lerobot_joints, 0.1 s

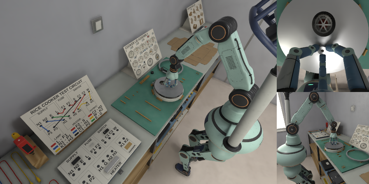R joints 7 28 115 4 29 108, 426 -47 76, 1 2 -100, -47 -88 -2, 19, tips 0 -19 146, 15 8 146, -15 8 146. Torso joints 283. Base. Camera 98 824 967, 39 -55 -74, -79 -62 4
{"j1.pos": 6.8, "j2.pos": 28.3, "j3.pos": 115.4, "j4.pos": 4.5, "j5.pos": 28.6, "j6.pos": 107.6, "grip.pos": 13, "thumb_x.pos": 0.0, "thumb_y.pos": -18.8, "thumb_z.pos": 146.2, "index_x.pos": 14.8, "index_y.pos": 7.9, "index_z.pos": 145.6, "middle_x.pos": -15.2, "middle_y.pos": 8.1, "middle_z.pos": 145.6, "t1.pos": 282.8, "forward.pos": 0.0, "left.pos": 0.0, "turn_left.pos": 0.0}

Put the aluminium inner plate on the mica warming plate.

{"j1.pos": 6.8, "j2.pos": 28.7, "j3.pos": 115.3, "j4.pos": 4.6, "j5.pos": 28.2, "j6.pos": 107.1, "grip.pos": 3, "thumb_x.pos": 0.0, "thumb_y.pos": -5.2, "thumb_z.pos": 139.4, "index_x.pos": 3.8, "index_y.pos": -2.1, "index_z.pos": 139.6, "middle_x.pos": -2.2, "middle_y.pos": -0.9, "middle_z.pos": 138.6, "t1.pos": 282.9, "forward.pos": 0.0, "left.pos": 0.1, "turn_left.pos": 0.0}
